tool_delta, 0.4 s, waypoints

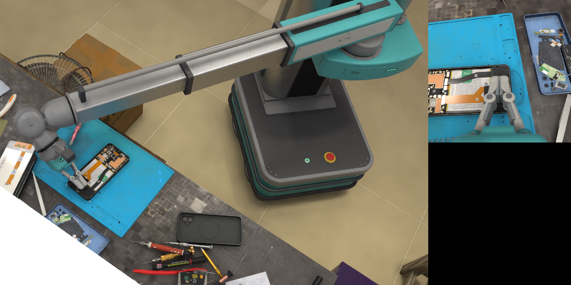R -156 1195 539, 62 63 -47, -61 0 -79, 0. Camera 1227, 13 86 49, 99 -15 0

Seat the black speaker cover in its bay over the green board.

R495500504500500500501
